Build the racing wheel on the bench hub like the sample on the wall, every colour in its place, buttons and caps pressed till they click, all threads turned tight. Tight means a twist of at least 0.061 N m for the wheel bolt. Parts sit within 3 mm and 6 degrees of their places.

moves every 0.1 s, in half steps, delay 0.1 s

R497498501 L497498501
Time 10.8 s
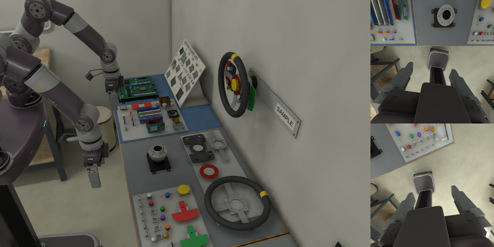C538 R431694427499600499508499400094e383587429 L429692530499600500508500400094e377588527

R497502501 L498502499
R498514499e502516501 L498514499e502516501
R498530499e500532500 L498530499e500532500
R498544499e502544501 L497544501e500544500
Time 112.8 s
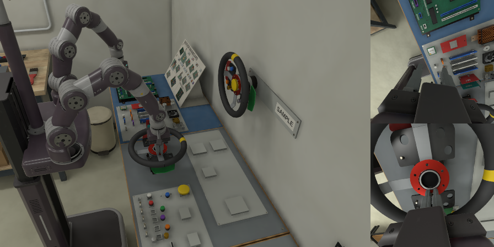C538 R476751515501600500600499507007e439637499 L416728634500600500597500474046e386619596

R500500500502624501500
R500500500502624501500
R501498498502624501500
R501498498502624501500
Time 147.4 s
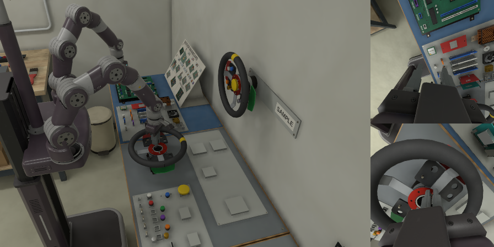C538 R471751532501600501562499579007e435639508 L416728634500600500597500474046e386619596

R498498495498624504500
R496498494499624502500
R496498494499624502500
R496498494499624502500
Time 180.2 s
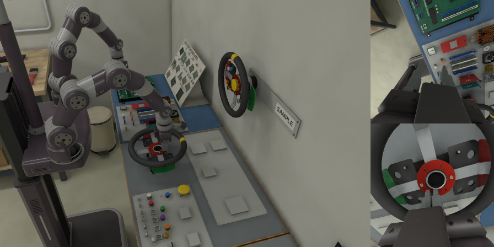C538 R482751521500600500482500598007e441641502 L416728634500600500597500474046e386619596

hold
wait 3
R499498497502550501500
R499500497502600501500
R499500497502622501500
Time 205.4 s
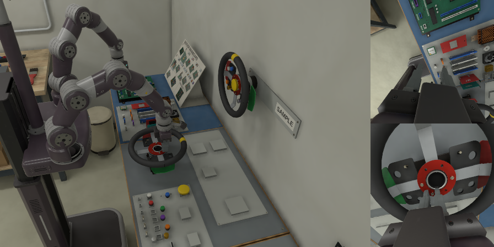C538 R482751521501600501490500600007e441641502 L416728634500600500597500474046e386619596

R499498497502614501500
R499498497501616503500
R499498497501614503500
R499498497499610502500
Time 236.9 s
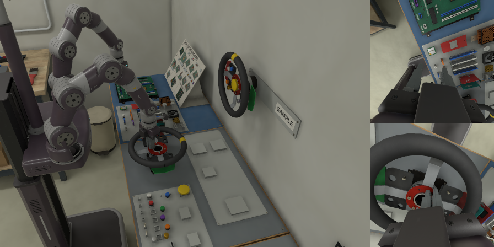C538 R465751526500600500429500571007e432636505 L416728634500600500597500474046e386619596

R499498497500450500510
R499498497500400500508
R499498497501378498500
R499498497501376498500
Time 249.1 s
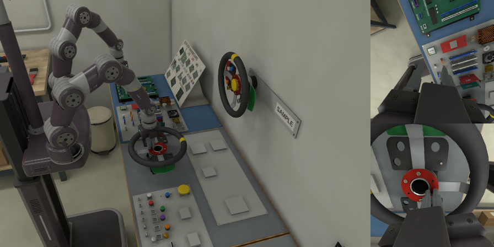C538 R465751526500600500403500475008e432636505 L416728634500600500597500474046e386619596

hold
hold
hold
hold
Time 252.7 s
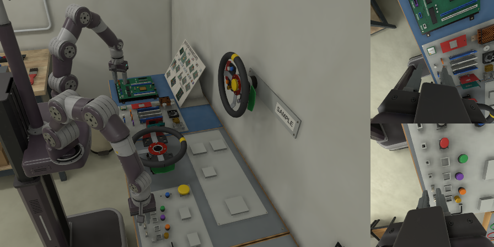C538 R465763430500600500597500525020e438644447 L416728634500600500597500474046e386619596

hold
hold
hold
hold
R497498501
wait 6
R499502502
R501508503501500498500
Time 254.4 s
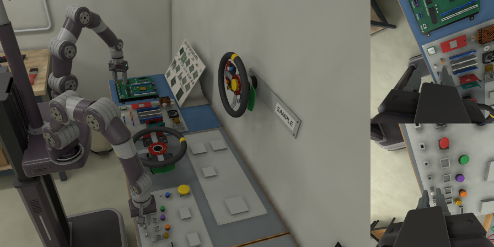C538 R465766431500600500597500525020e439646446 L416728634500600500597500474046e386619596

hold
hold
hold
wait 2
R498498499500500500480
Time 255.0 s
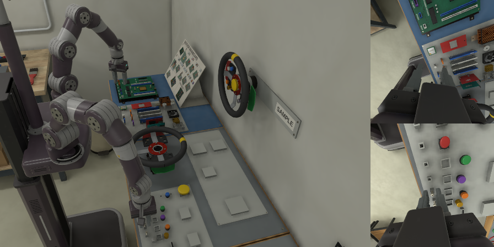C538 R465767431501600500597499525020e439647446 L416728634500600500597500474046e386619596

hold
hold
hold
R497494501
R497482501
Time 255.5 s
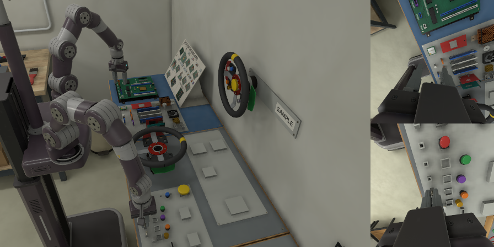C538 R465767431500600500597500525007e439647446 L416728634500600500597500474046e386619596

R497460501
R500432504
R500414522502492501500
R503406545502480501500
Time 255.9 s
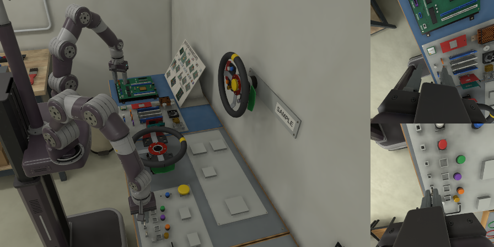C538 R465759431501600500597499525007e436641448 L416728634500600500597500474046e386619596

R509414573502464501500
R513430600500450500500
R514446618500442500500
R515456627502438501500
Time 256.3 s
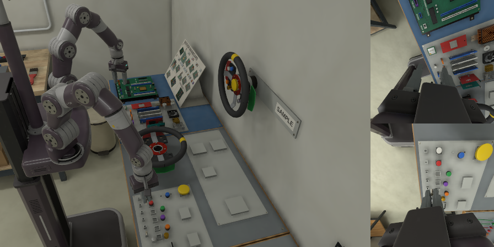C538 R468741448501600499586500552007e428627464 L416728634500600500597500474046e386619596

R516462630504438502500
R516468630504438502500
R515478632502438501500
R514486633502438501500
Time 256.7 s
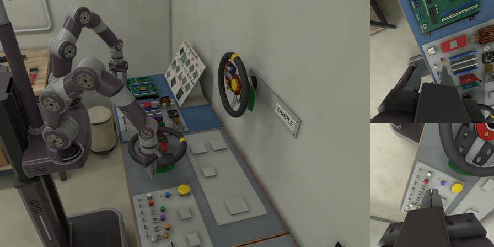C538 R471734474500600499555501583007e426624477 L416728634500600500597500474046e386619596

R514494633504438500500
R516500634504438500500
R514504633503438499500
R514504633503438499500
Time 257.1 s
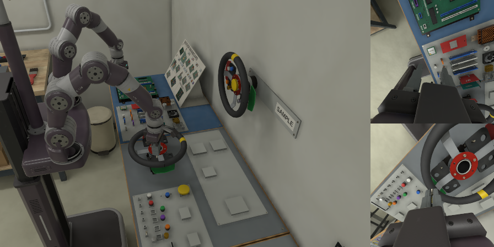C538 R475733498500600499520501598007e428626487 L416728634500600500597500474046e386619596

R514512625503444499500
R511526606502454501500
R507538577502468501500
R503544545
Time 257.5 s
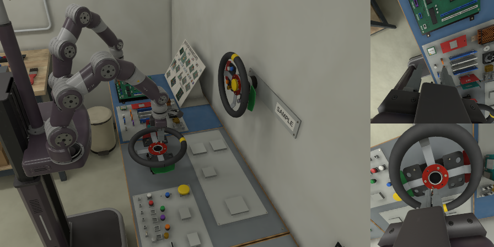C538 R478736523500600499481501598007e433632500 L416728634500600500597500474046e386619596

R502540520503496499500
R500526506503498499500
R498512499
hold
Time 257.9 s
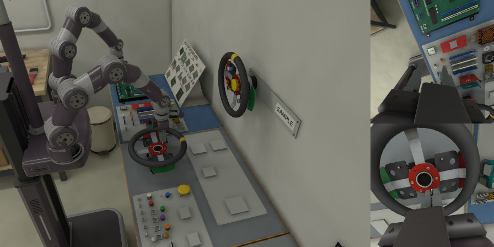C538 R479744530500600500473500596007e436638505 L416728634500600500597500474046e386619596

hold
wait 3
R498500499
hold
hold
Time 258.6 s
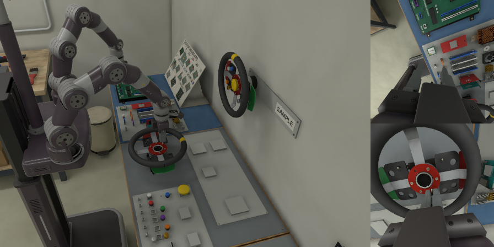C538 R479744530500600500473500596007e437638505 L416728634500600500597500474046e386619596

R499498497
hold
hold
hold
R499498497
R500498496
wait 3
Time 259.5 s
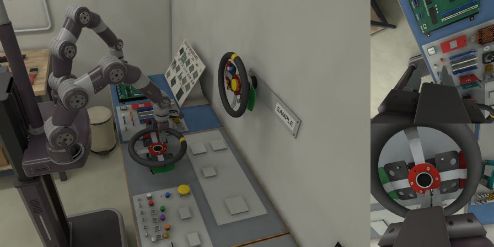C538 R479744529500600500473500596007e437638505 L416728634500600500597500474046e386619596

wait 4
R501500498
R501504498
R501506498
R500508500
R500508500
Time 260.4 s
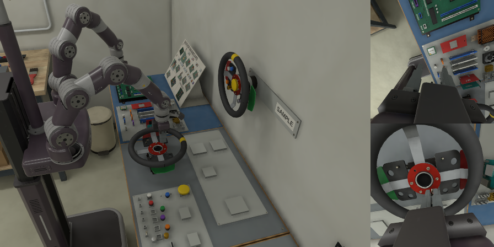C538 R480746530500600500473500596007e437639505 L416728634500600500597500474046e386619596

R499510497
R499510497
R499510497
R499508497
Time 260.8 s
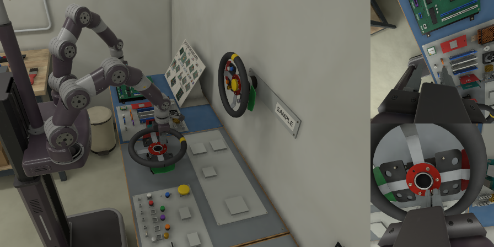C538 R480748530500600500473500596007e438640506 L416728634500600500597500474046e386619596

R499508497
R499510497
R497510497
R497508497
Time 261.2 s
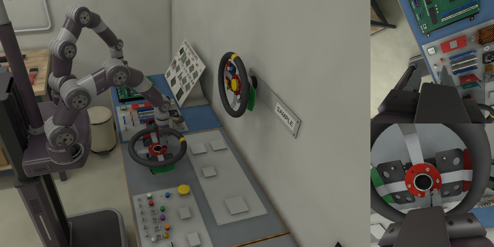C538 R480750530500600500473500596007e439641506 L416728634500600500597500474046e386619596

R497506497
R499498497
hold
hold
hold
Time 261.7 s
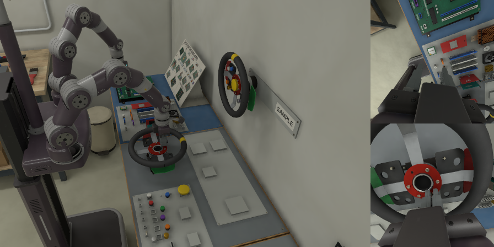C538 R480751530500600500473500596007e439642506 L416728634500600500597500474046e386619596

hold
hold
R497498497500508500500
R497498497500550500500
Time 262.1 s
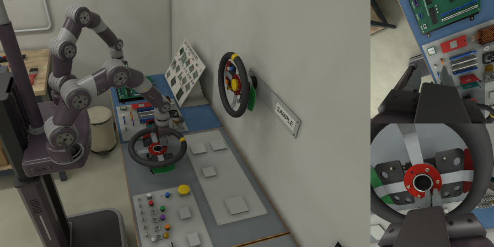C538 R480751530500600500474500597007e439642506 L416728634500600500597500474046e386619596

R497498497500596500500
R497500497499618502500
R497500497501622503500
R498500495501624503500
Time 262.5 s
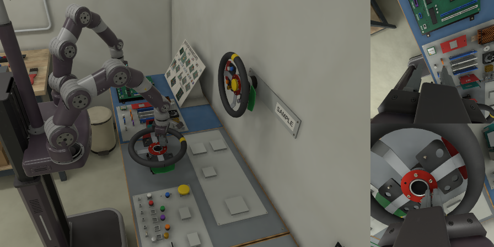C538 R480751530500600500529500596007e439642506 L416728634500600500597500474046e386619596

R498500495499624502500
R498500495499624502500
R497500497499622502500
R497500497499624502500
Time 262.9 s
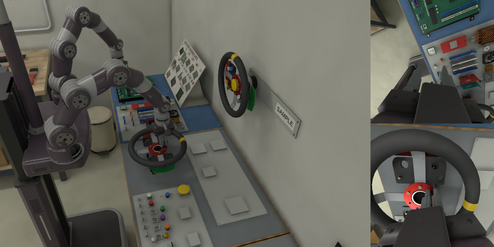C538 R480751530500600500596499526007e439642506 L416728634500600500597500474046e386619596

R497498497499624502500
R497498497502624501500
R498498495502624501500
R498498495501624503500
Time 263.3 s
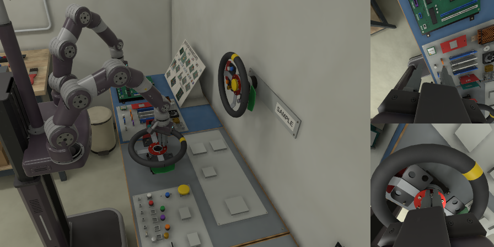C538 R480751530501600500581499441007e439642506 L416728634500600500597500474046e386619596

R498498495501622503500
R497498497501624503500
R497498497499624502500
R497498497499624502500
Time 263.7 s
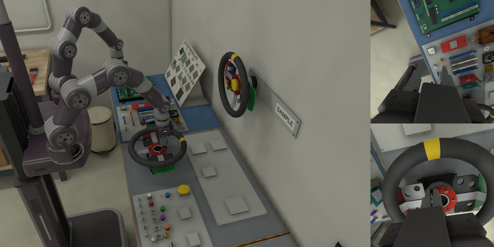C538 R480751530500600500505500400007e439642506 L416728634500600500597500474046e386619596

R497498497502624501500
R497498497502624501500
R497498497501624503500
R497498497499622502500
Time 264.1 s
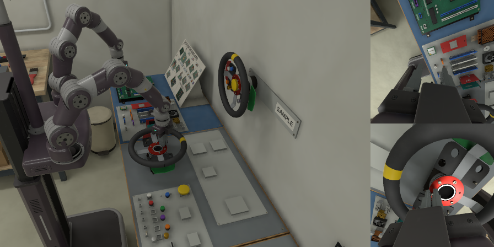C538 R480751530500600500425501434007e439642506 L416728634500600500597500474046e386619596

R497498497499622502500
R497498497500624500500
R497498497502624501500
R497498497502624501500
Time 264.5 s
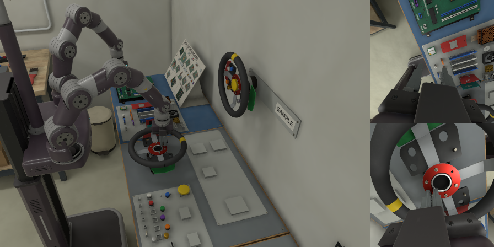C538 R480751530500600500400500506007e439642506 L416728634500600500597500474046e386619596

R497498497501616503500
R497498497499574502500
hold
R497498497500504500500
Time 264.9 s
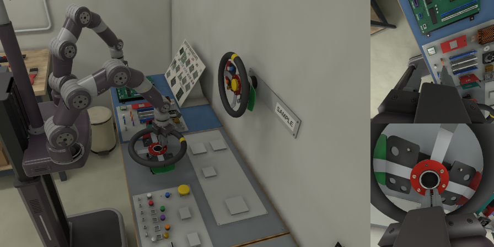C538 R480751530500600500433500574007e439642506 L416728634500600500597500474046e386619596

hold
R497498497500492500510
R497498497500450500508
R499498497500404500500
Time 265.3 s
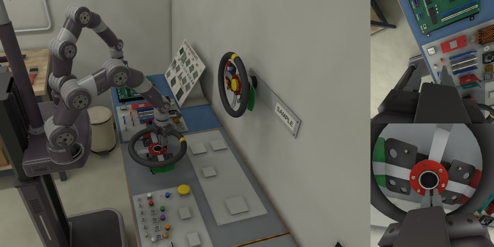C538 R480751530500600500432500573017e439642506 L416728634500600500597500474046e386619596

R501500498500380500500
R501500498501376498500
R499498497501376498500
R497498497499376497500
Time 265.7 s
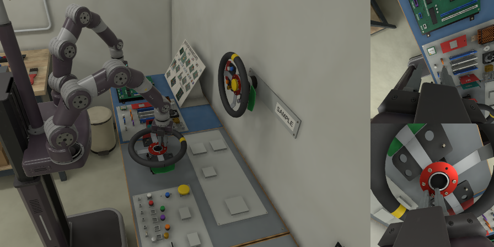C538 R480751529500600500400500493015e439642506 L416728634500600500597500474046e386619596

R499498497499376497500
R498498499500376500500
R498498499500376500500
R499500497500376500500
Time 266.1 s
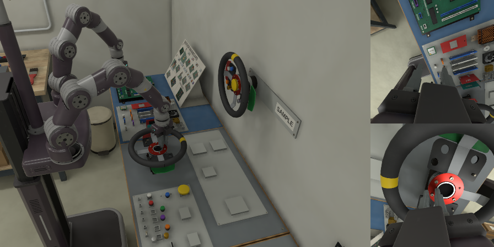C538 R480751530500600500443500418015e439642506 L416728634500600500597500474046e386619596

R499500497501376498500
R499498497501376498500
R499498497499376497500
R499498497498376499500
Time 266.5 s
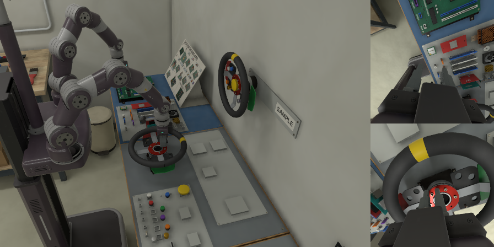C538 R480751529500600500529500404015e439642506 L416728634500600500597500474046e386619596

R499498497498376499500
R499498497500376500500
R496500498501376498500
R498500499501376498500
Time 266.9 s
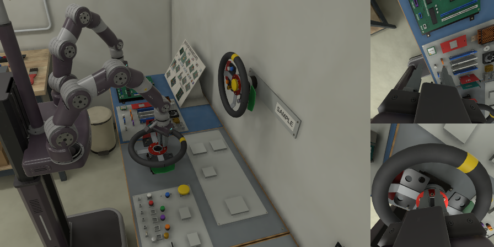C538 R480751529500600500588500452015e439642506 L416728634500600500597500474046e386619596

R499498497499376497500
R499498497499376497500
R499498497500376500500
R499498497500376500500
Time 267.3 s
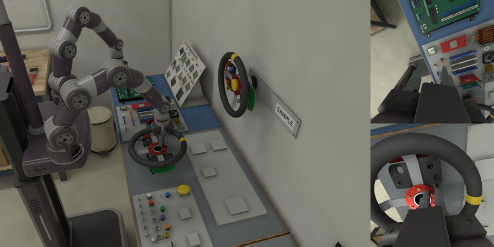C538 R479751529500600500587500549015e439642506 L416728634500600500597500474046e386619596

R499498497501376498500
R497500497501376498500
R499500497499376497500
R498498499499386497500
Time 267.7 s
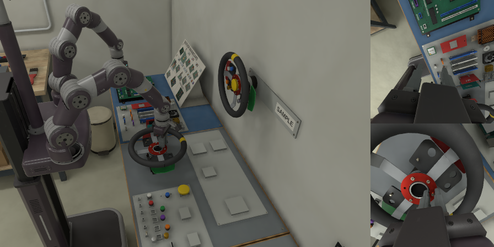C538 R480751529500600500527500596015e439642506 L416728634500600500597500474046e386619596

R498498499500426500500
hold
hold
hold
